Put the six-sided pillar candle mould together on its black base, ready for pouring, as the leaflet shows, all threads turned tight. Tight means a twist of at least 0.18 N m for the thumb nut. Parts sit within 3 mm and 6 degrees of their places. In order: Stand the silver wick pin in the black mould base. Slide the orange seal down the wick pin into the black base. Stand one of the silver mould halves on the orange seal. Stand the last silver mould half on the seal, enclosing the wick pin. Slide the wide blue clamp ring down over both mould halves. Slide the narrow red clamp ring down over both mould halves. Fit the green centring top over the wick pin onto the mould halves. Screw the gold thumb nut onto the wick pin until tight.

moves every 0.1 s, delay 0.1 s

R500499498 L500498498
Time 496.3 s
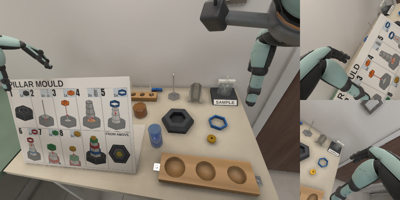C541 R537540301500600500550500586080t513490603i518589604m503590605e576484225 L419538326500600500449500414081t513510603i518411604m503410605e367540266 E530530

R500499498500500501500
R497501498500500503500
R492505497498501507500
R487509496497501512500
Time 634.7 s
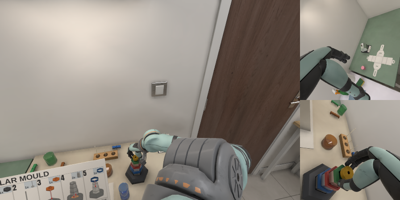C533 R480660362502600500407502538032t513517604i520562605m505562605e565591331 L377547151500600500592500460081t513510603i518411604m503410605e442547103 E433533

R500497504499450500500
R499497503499449500500
R498497500499446501500t500501500i500499500m500499500
R499497499499445502500t500505500i500495500m500495500
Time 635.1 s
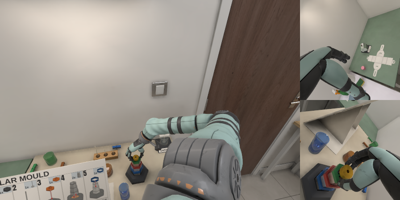C533 R481660362502600501407502462032t513517604i520562605m505561605e556586342 L377547151500600500592500460081t513510603i518411604m503410605e443547103 E433533

R500498499499445501500
R499498500499461500500t500505500i500495500m500495500
R499497501499483499500t500499500i499495500m500499500
Rt500504499i499497499m500498499
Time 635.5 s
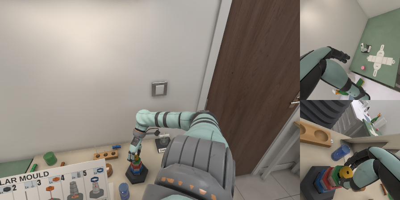C533 R481660362500600500450500414025t513520605i521558606m505558606e544588346 L377547151500600500592500460081t513510603i518411604m503410605e443547103 E433533

Rt500509498i499495499m500496498
Rt501514497i499494498m500495498
Rt501512497
Rt501512497i499493498m500494498
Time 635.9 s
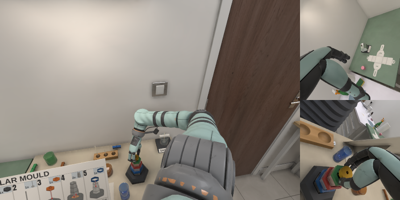C533 R481660362501600500451500413023t513521604i520557606m505557605e544588347 L377547151500600500592500460081t513510603i518411604m503410605e443547103 E433533

Rt501512497
hold
Ri499492498
Rt501513497
hold
R500498499500507500500
R500498499500528500500
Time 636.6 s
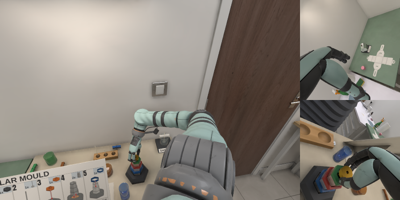C533 R481660362501600500450500414023t513521604i521557605m505557605e545588346 L377547151500600500592500460081t513510603i518411604m503410605e443547103 E433533

R501498500501546500500
R501498500501553500500
R501498500501554501500
R501499500501551501500e524484490
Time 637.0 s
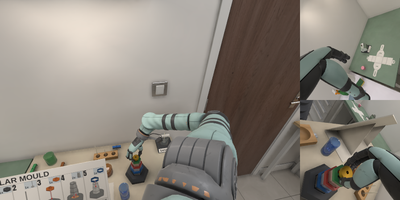C533 R481660362502600500406502465023t512521604i521557605m505557605e559584340 L377547151500600500592500460081t513510603i518411604m503410605e443547103 E433533

R500499498500547501500e521501483
R498499497500548501500e520537461
R498499500501552501500t503513497
R500498502501556500500e494570436
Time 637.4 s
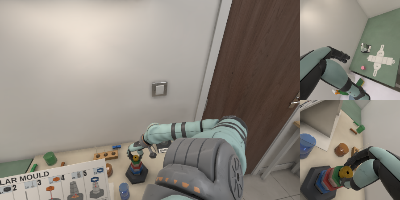C533 R480660362501600499411501546023t511521604i521557605m505557605e566596325 L377547151500600500592500460081t513510603i518411604m503410605e443547103 E433533

R500498501501557500500
R500498500502556500500
R499498500501554499500t503512497i499494498
R499498500501537499500t501505499i499497499m500498499
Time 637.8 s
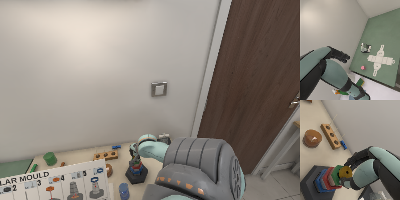C533 R481660362499600499466500594023t512521604i521557605m505557605e550622301 L377547151500600500592500460081t513510603i518411604m503410605e443547103 E433533

R499498500501515499500t499500500i500501500m500501500
Rt499499500i500501500
Rt500498500i500502500m500502500
Rt500498500i500502500m500502500
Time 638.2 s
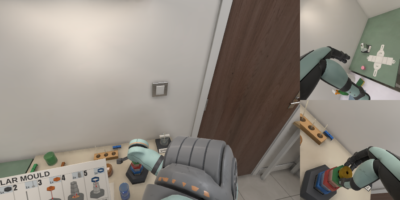C533 R481660362500600500488500599026t512519605i521558605m505558605e545626298 L377547151500600500592500460081t513510603i518411604m503410605e443547103 E433533

Rt500497500i500503500m500503500
hold
Rt501499500
hold
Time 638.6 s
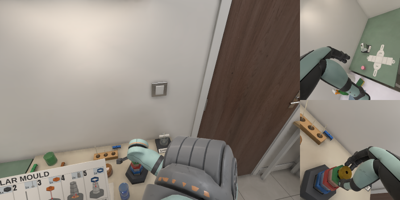C533 R481660362500600500488500599032t512517605i521561605m505561605e545626298 L377547151500600500592500460081t513510603i518411604m503410605e443547104 E433533

R500500501500499500500i499500500
R500500501500482500500
R501499501500459500500
R502499500499447500500
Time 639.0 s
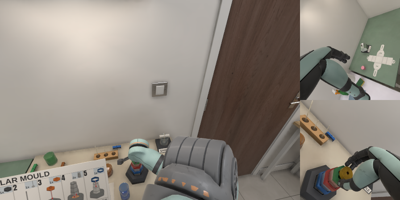C533 R480660363501600501468500595032t512517605i520562605m505561605e555619306 L377547151500600500592500460081t513510603i518411604m503410605e443547104 E433533

R501499500499445500500
R500500500499445501500
R500500500498446501500e504425566
R500498501499451500500
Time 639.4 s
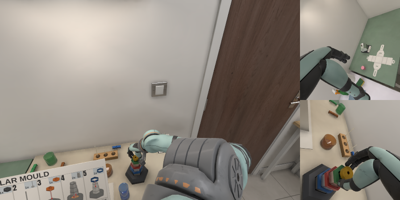C533 R480661361501600500408501540032t513517605i520561605m505561605e565590331 L377547151500600500592500460081t513510603i518411604m503410605e442547103 E433533

R501497504500457500500
R501498504500457500500
R499497501499451500500
R499497499499447501500t500504500i500497500m500496500
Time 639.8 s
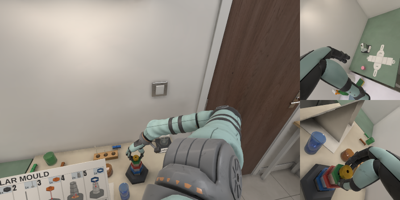C533 R481660362501600501407501463032t513517605i520561605m505561605e557583342 L377547151500600500592500460081t513510603i518411604m503410605e443547103 E433533

R500498500499445500500t500506500i500495500m500495500
R500499500499450500500i500495500m500495500
R499498501499470499500t500501500i500495500
R499498501500490499500t500501500i500499500m500499500
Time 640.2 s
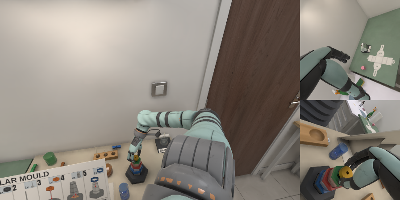C533 R481660362499600500448499415025t513520605i520558606m505558606e544587347 L377547151500600500592500460081t513510603i518411604m503410605e443547103 E433533

Rt499507498i500497499m500497499
Rt500513497i499495499m500495498
R501499500500506500500t500516496i499493498m500493497
R500499500500526500500
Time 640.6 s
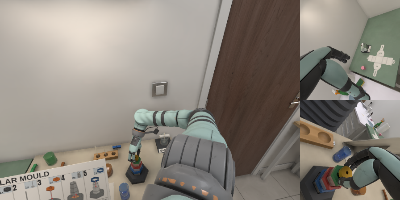C533 R481660362500600500450500413024t514521605i520557606m505557606e545587347 L377547151500600500592500460081t513510603i518411604m503410605e443547103 E433533

R500499499501545499500i499493498m500492497
R501499500501553499500
R501499500500553500500
R501499500501548501500
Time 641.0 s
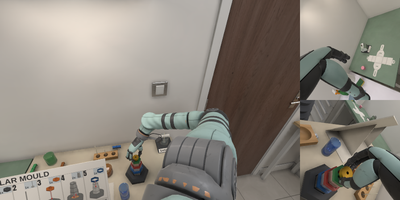C533 R481660362502600500407502463023t512521605i520556605m506557605e558582342 L377547151500600500592500460081t513510603i518411604m503410605e443547103 E433533

R500499500501542501500e515483496
R498500498500541501500e519520476
R498500498500547501500e521559449
R501499501501554500500
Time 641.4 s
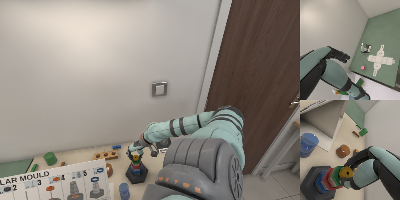C533 R480660361501600499404501528023t511521605i520556605m506557605e566590331 L377547151500600500592500460081t513510603i518411604m503410605e443547103 E433533

R502498502501556500500
R500498501502556500500
R499499501502556499500
R499499501501548499500t502509498i500496499m500495499
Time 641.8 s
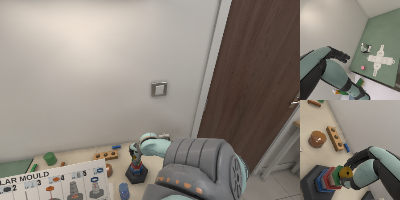C533 R480660363500600500456500590023t512521605i520556605m506557605e554618306 L377547151500600500592500460081t513510603i518411604m503410605e442547104 E433533

R499499500500526499500t500502500i500499500m500499500
Rt500499500i500501500m500501500
Rt500498500i499502500m500501500
Rt500498500i500502500m500502500
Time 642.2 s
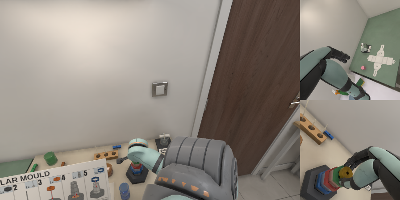C533 R481660362500600500488500599026t512519605i520558605m506559606e547624301 L377547151500600500592500460081t513510603i518411604m503410605e443547103 E433533

Rt500498500i500503500m500502500
Rt500497500i500503500m500503500
hold
hold
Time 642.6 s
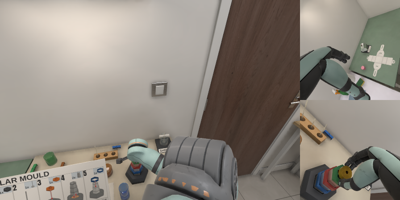C533 R481660362500600500488500599031t512517605i520561605m506561606e546624301 L377547151500600500592500460081t513510603i518411604m503410605e443547103 E433533

Rt501500500
R500499501500491500500
R500499501500470500500
R501500500500453500500
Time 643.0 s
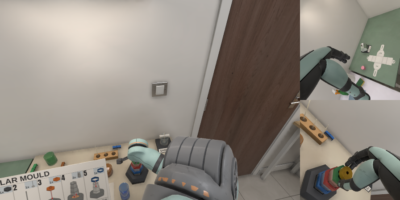C533 R481660363501600500476500597033t512517605i520561605m506562606e554620306 L377547151500600500592500460081t513510603i518411604m503410605e443547104 E433533

R502500500499446501500
R501499500498444501500
R500499500498445501500
R499499499499449501500
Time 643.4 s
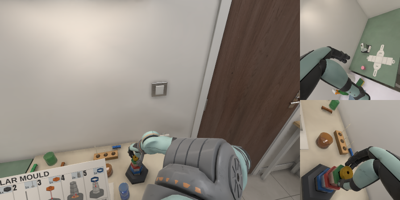C533 R480660362501600500413501549032t512517605i520561605m506562606e565591331 L377547151500600500592500460081t513510603i518411604m503410605e442547103 E433533

R500498503500458500500e475437551
R501498506500465500500e484481520
R500497503499465500500e492516500
R500497499499456501500
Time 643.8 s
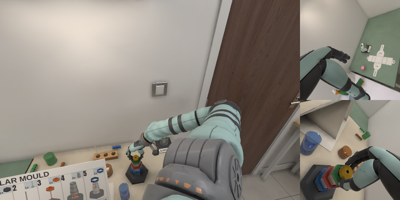C533 R481661362501600500401502490032t512517605i520561605m506562606e560579342 L377547151500600500592500460081t513510603i518411604m503410605e443547103 E433533

R500498498499449501500t500504500i500497500m500496500
R499499499499446500500t500506500i500495500m500494500
R499499501500449500500t500506500i500495500m500494500
R499498501500468499500t500503500i500495500m500494500
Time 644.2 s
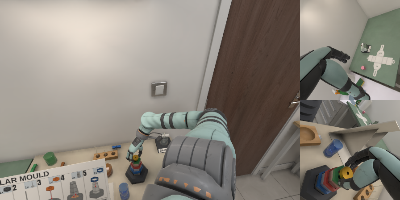C533 R480660362499600500442500418026t513520605i520558606m506558606e546587346 L377547151500600500592500460081t513510603i518411604m503410605e442547103 E433533

R499498500500488499500t500504499i500499500m500497499
Rt500509498i499496499m499496498
Rt500514496i499494498m499495497
R501499500t500515496i499493498m500494497
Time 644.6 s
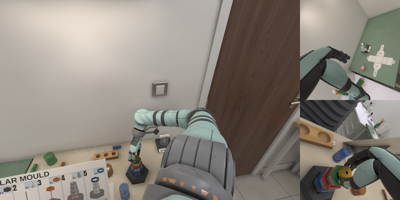C533 R481660362500600500451500413023t513521605i520557605m505557606e544587347 L377547151500600500592500460081t513510603i518411604m503410605e443547103 E433533

Rt501516496i499493498m500493498
R500499500500513499500t501515496
R500499500500535499500
R501499499501550500500i499492498
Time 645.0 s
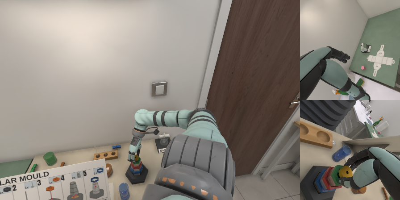C533 R481660362501600500438500421023t513522605i520557605m505557606e549586345 L377547151500600500592500460081t513510603i518411604m503410605e443547103 E433533

R501499500501554500500
R501499500501550501500
R501499501501543501500
R500499499500538501500e509482500
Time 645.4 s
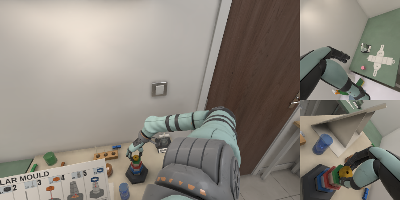C533 R481660363501600501400501493022t512522605i520557605m505557606e559578342 L377547151500600500592500460081t513510603i518411604m503410605e442547104 E433533

R498500497499538501500e518522477
R498500498500545501500
R501499502501554500500e509582431
R502498502501557500500
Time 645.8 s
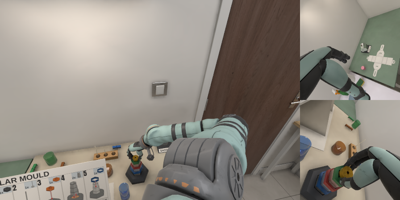C533 R480660362500600499412501548022t511522604i520556605m505557606e566598324 L377547151500600500592500460081t513510603i518411604m503410605e443546103 E433533

R500499501501557499500e467571437
R499499501501556499500
R499499500501546499500t502508498i499496499m500496498
R499499499501524499500t500501500i500499500m500499500
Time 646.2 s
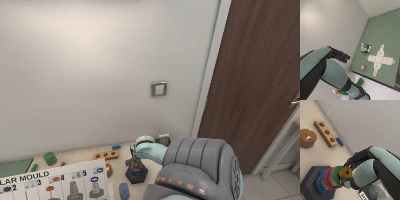C533 R481660363499600499476501597023t512522605i520557605m505557606e549623302 L377547151500600500592500460081t513510603i518411604m503410605e443547104 E433533

Rt500499500i500501500m500501500
R501499501t500499500i500502500m500502500
Rt500498500i500502500m500502500
Rt500498500i500503500m500503500
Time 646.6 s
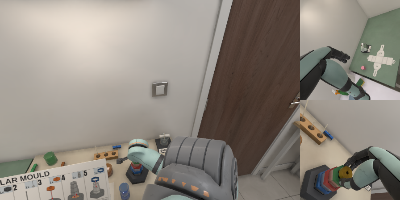C533 R481660362500600500488500599027t511519605i520559605m505559606e546625300 L377547151500600500592500460081t513510603i518411604m503410605e443547103 E433533

Rt500496500i500504500m500503500
Rt500497500i500503500
Rt501499500i500501500
hold
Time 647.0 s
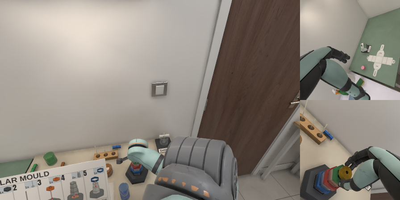C533 R481660362500600500488500599033t511516605i520562605m505562606e546625300 L377547151500600500592500460081t513510603i518411604m503410605e443547104 E433533

R500499501500490500500
R500499501500468500500m500500499
R501499500500451500500
R502500500499445500500
